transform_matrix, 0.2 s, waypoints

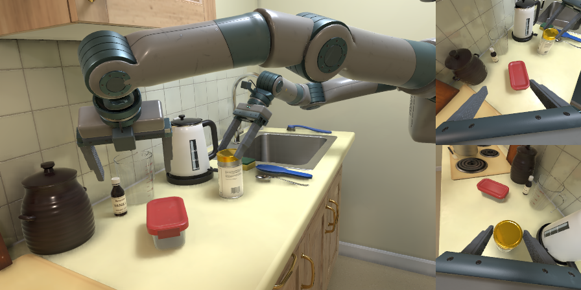R 617 336 1059, 31 57 -76, 88 -48 0, 84. L 613 748 1140, 42 -47 -78, -74 -67 1, 119. Camera 164 1175 1339, 49 -83 -26, -87 -49 -6
right matrix: 0.361 0.879 0.312 0.617 0.669 -0.477 0.570 0.336 0.650 0.003 -0.760 1.059; gripper: 0.084
left matrix: 0.522 -0.744 0.418 0.613 -0.575 -0.668 -0.471 0.748 0.630 0.006 -0.777 1.140; gripper: 0.119

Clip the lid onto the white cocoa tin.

right matrix: 0.340 0.879 0.334 0.617 0.629 -0.477 0.614 0.335 0.699 0.001 -0.715 1.052; gripper: 0.068
left matrix: 0.520 -0.742 0.423 0.613 -0.572 -0.670 -0.473 0.748 0.634 0.004 -0.773 1.140
